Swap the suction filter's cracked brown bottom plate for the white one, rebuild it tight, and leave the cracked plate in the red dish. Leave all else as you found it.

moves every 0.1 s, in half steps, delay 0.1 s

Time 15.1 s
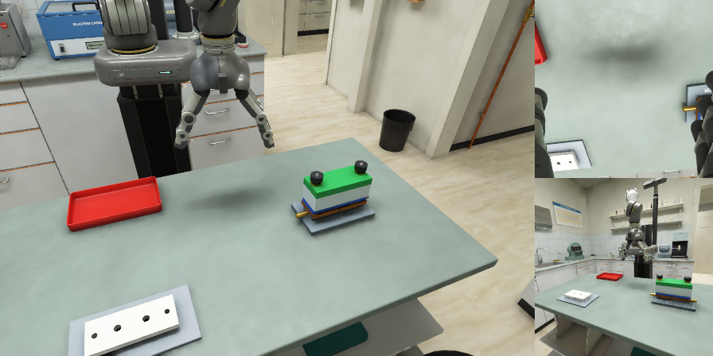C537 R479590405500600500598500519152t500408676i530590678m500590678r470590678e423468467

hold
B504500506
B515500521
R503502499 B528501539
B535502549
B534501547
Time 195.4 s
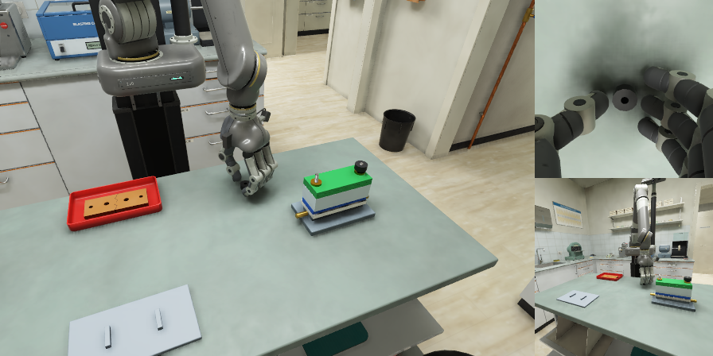C537 R489629418500600500580500441033t500472675i530528678m500528678r470528678e453475456

R499506502t500504501i500494500m500494500r500494500
Rt500504500i500495500m500495500r500495500
Rt500504498i500498499m500498499r500498499
Rt500511496i500496498m500495498r500496498
Rt500517493i500493497m500492497r500494497
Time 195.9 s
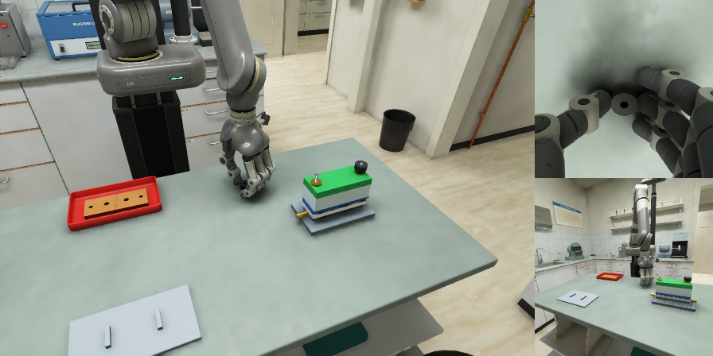C537 R488630418500600500580500441025t500475676i530521678m500524679r470521678e454476455

Rt500514495i500494498m500491497
R500498500500498500500m500488497
R500490500500490500500i500497500m500485496r500497500
R501478498500480500500t500507498i500499500
R504462498500466500500t500506498r500499500
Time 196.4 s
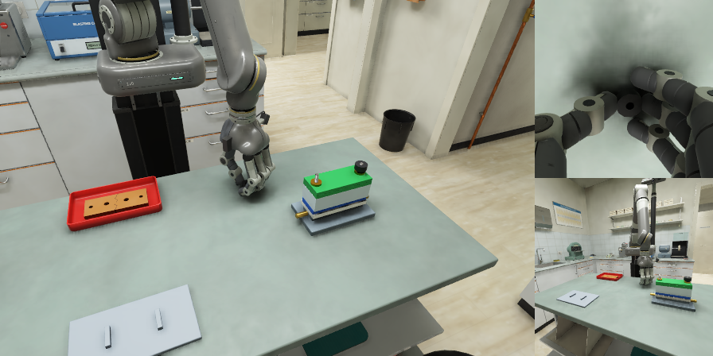C537 R489629418500600500582500443022t500482674i530515676m500527679r470515675e453476456

R508446493500450500500t500505499m500488497
R521428484500430500500t500504499i500502501m500490497r500502501
R532414477500414500500t500503499e463476511
R539410472501408503500t500502499i500503501m500491497r500503501
R545414471501408503500t500501500i500503501m500492498r500503501
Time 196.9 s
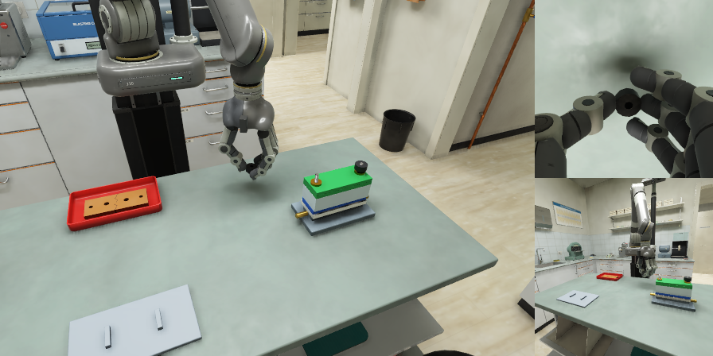C537 R493613415501600500600499496023t500480675i530515676m500526679r470515676e444469459

R548424465500412500500t500501500
R552438463500416500500t500502500m500490498
R559460458500418500500t500503499m500491498
R569482452500416500500t500504499
R574496448500416500500t500504499m500494498
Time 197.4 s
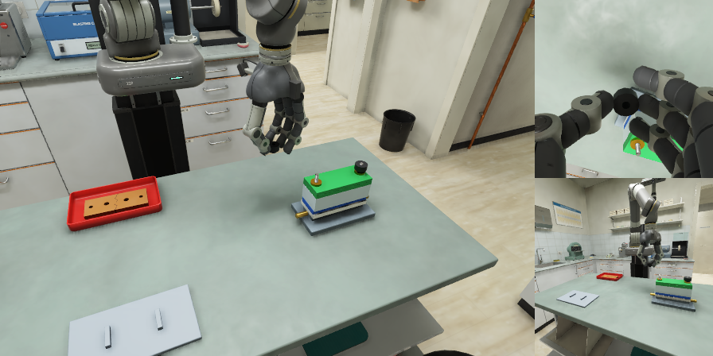C537 R507593406500600500569500572023t500478676i530518677m500524679r470518677e441470455

R577500447500416500500t500503499
R566500455500428500500
R551502465501444498500
R535506476499460497500i500501500
R522510485498476499500
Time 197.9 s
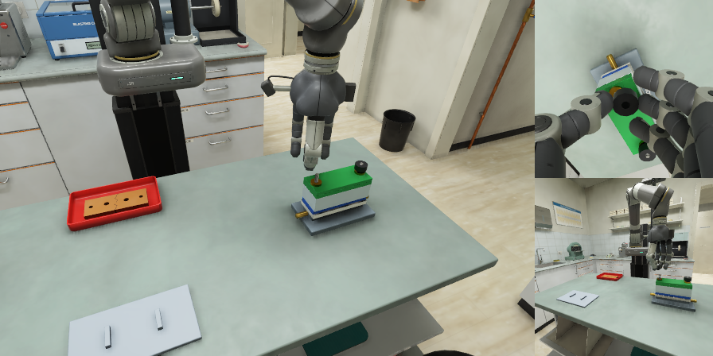C537 R525593393499600501505499600023t500477676i530518677m500524678r470518677e449484441

R511512493498488499500
R504512498
R498506499t500504499m500493498
Ri500499500
hold
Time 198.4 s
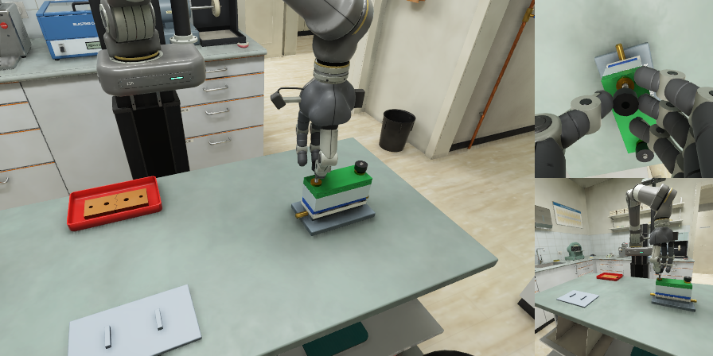C537 R528596390500600500493500600023t500477676i530519677m500524678r470518677e451487438

hold
R500504500
R500508500
R500510500
R499510502t500503499i500501500m500494498
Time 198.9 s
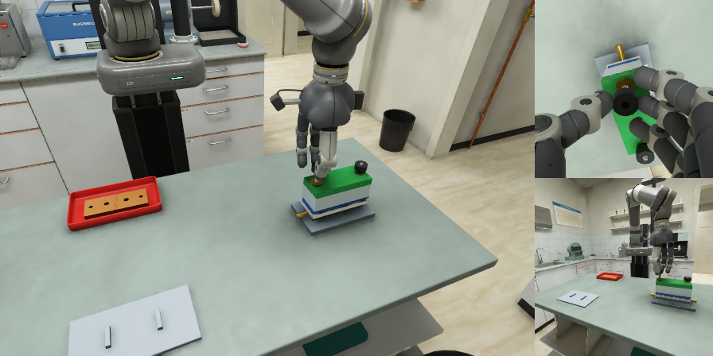C537 R528597390500600500494500600023t500477676i530518677m500524678r470518677e452487438

R499508502
R500508500
hold
Rt500504499
Ri500499500m500493498
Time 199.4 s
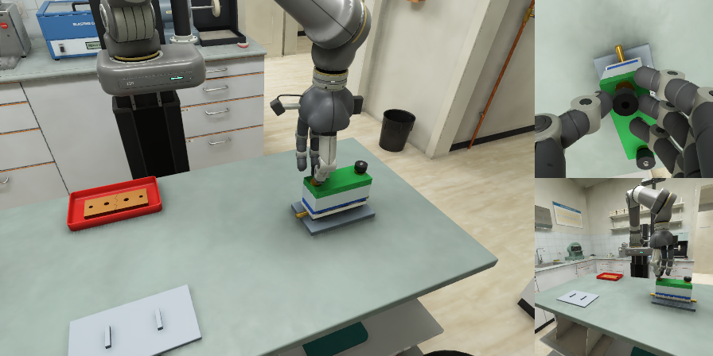C537 R528599391500600500494500600023t500477676i530519677m500524678r470518677e452488438

hold
R498500499
R500508500
R500514500
R500514500m500494498
R500510500500502500500i500501500
R499506502500516500500
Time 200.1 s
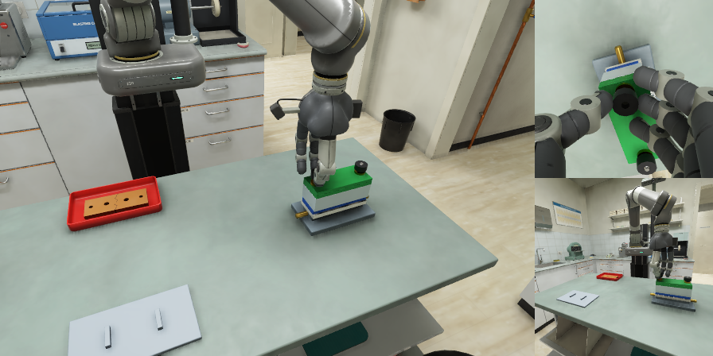C537 R528601391500600500494500600023t500477676i530518677m500524678r470518677e452489437

R500502500500536500500m500495499
R500502500500558500500
R499500502500576500500m500494498
R499500502500590500500
R499502502500602500500
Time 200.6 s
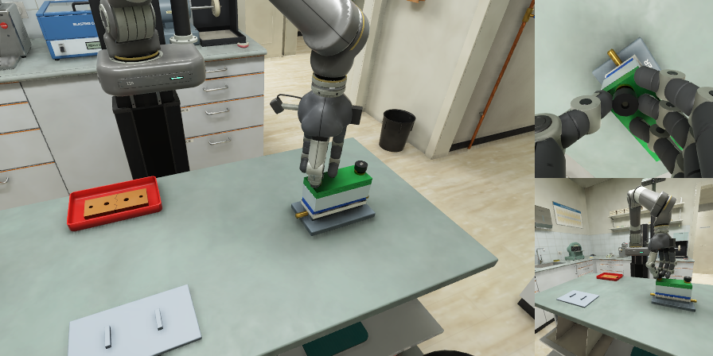C537 R528602391500600500535500594023t500477676i530519677m500524678r470518677e454488439

R499502502500608500500
R499502502500608500500i500499500
R499500502500608500500t500505498e525496528
R499500502500606500500m500493499
R499500502500606500500
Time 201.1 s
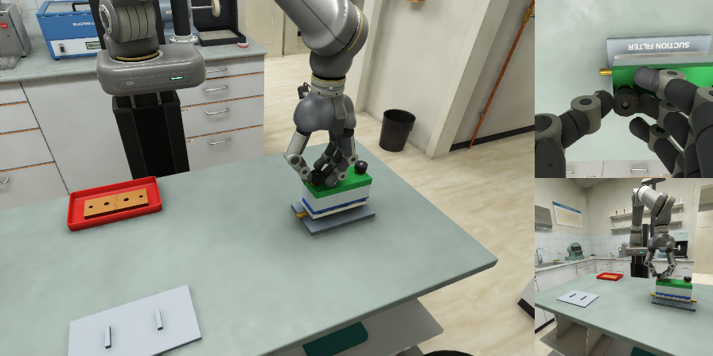C537 R528602391500600500598500519023t500477676i530518677m500524678r470518677e460487446

R499500502500608500500
R502502501500608500500
R502502501500606500500
R502500501500606500500
R500502500500608500500
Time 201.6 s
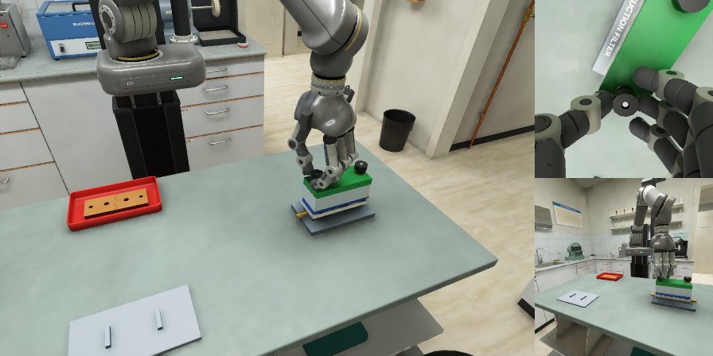C537 R528602391500600500567500426023t500477676i530518677m500524678r470518677e465487452

R500502500500608500500
R500502500500606500500
R500502500502606501500
R500502500502608501500
R500502500500608500500
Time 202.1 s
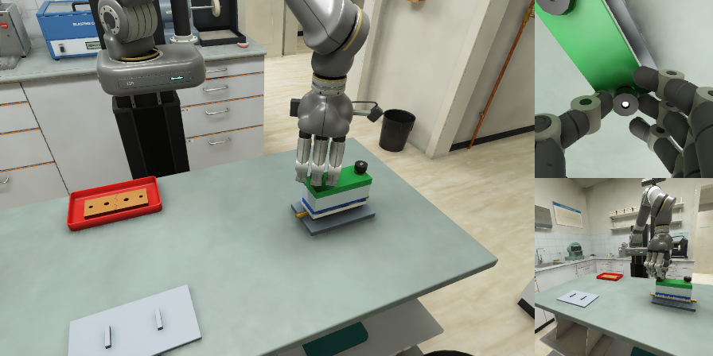C537 R529602391500600500471500404023t500477676i530518677m500524678r470518677e472488459

R500500500500606500500e530516531
R500502500500606500500
R500502500500608500500
R500502500500608500500
R500502500500606500500
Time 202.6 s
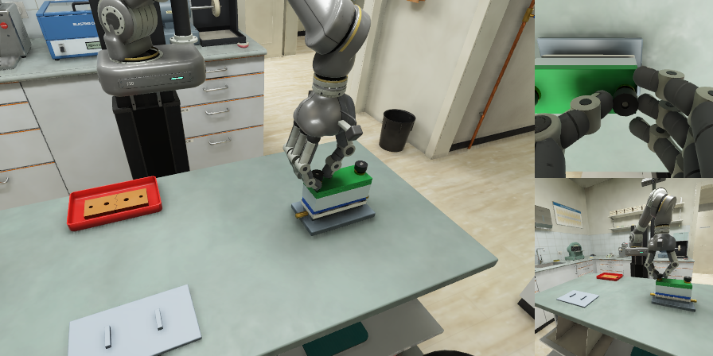C537 R529602391500600500403500477023t500477676i530518677m500523678r470518677e479493467

R500502500500596500500
R500502500500582500500t500504499m500495498
R500502500500564500500t500501500m500498500
R500500500500542500500t500499500i500501500m500501500r500501500
R500500500500506500500t500498500i500503500m500502500r500503500
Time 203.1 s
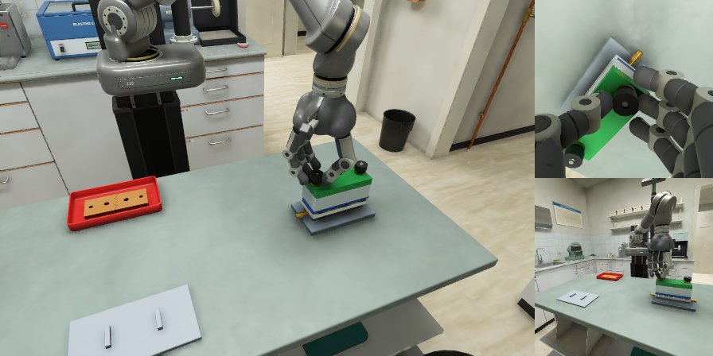C537 R529602391500600500418500558024t500477676i530518677m500524678r470518677e485498473

R500502500500472500500t500496500i500504500m500503500r500504500
R500500500500444500500t500495500i500505500m500504500r500505500
R498500499500424500500t500495500i500507501m500504500r500507501
R499500502500408500500i500506501m500502500r500506501
R499500502500398500500i500505501
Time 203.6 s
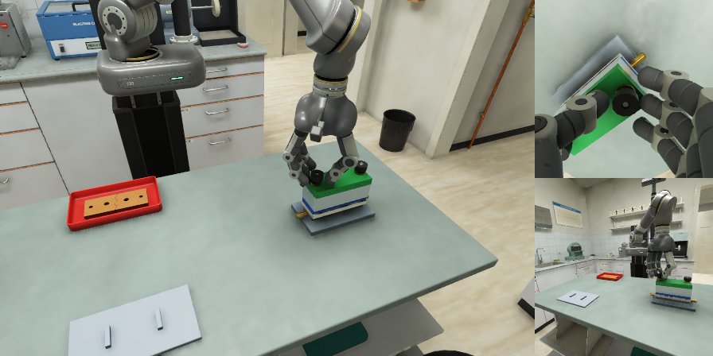C537 R529602391500600500404500529033t500472676i530523677m500528679r470523677e483496470

R499498502500394500500i500503500r500503500
R499498502500392500500m500499500
R499500502500392500500r500501500
R499500502500392500500
R500500500500394500500
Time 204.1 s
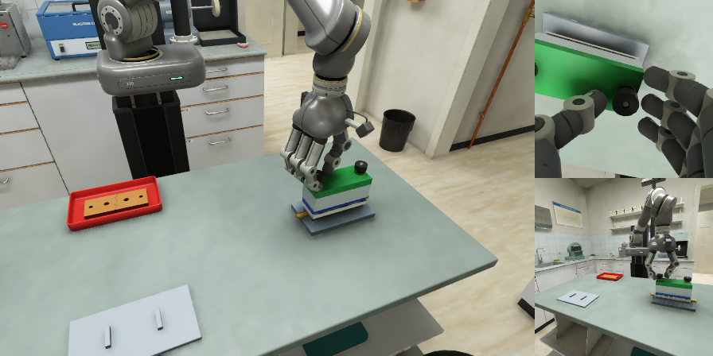C537 R529602391500600500425500434035t500470676i530528678m500528679r470528678e476490463

R498500499500394500500
R497500501503394499500
R497498501502392501500
R498500499500392500500
R498500499500394500500
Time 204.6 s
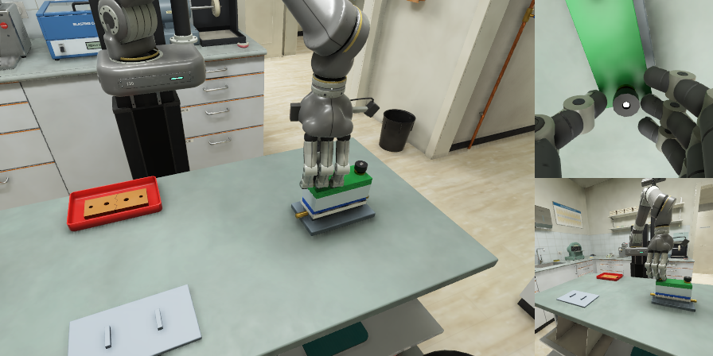C537 R528602391500600500519500402034t500470676i530528678m500528679r470528678e469488456

R498500499500394500500
R498500499501394498500
R498500499500394500500e483500478
R499500497500392500500
R500500500502392501500
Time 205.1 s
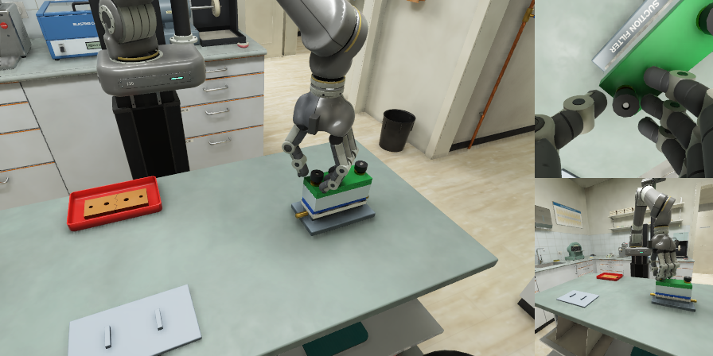C537 R528602391500600500594500465034t500470676i530528678m500528679r470528678e462487449

R499500497500394500500
R501500498500394500500
R500500500500394500500
R500500500500394500500
R501500498500394500500
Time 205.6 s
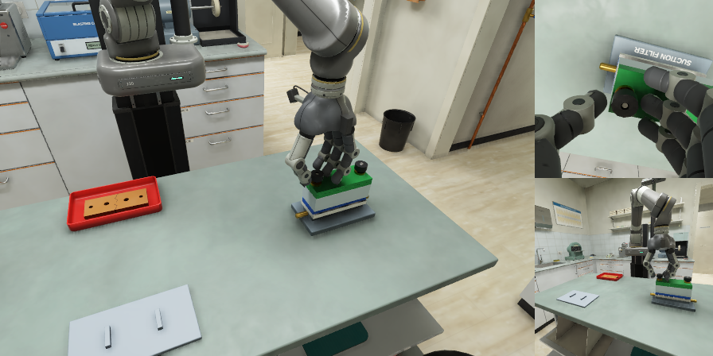C537 R528602391500600500578500563034t500470676i530528678m500528679r470528678e457488442

R501500498500404500500
R501500498500416500500t500505500i500496500m500495500r500496500
R500500500500436500500i500495500m500494500r500495500
R500500500500456500500t500506500m500494500
R499500502500476500500t500505500i500495500m500499499r500495500
